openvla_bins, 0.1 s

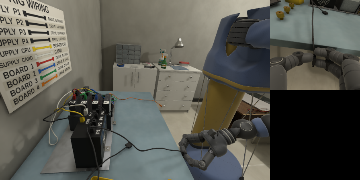R 208 281 524, -87 47 16, -12 -49 86, 1, tips 0 -15 158, 15 7 160, -15 10 160. Base. Camera 1231, 7 -91 -41

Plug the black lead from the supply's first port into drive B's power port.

128 128 128 128 128 128 0 128 128 128 128 128 128 128 128 128 128 128 128
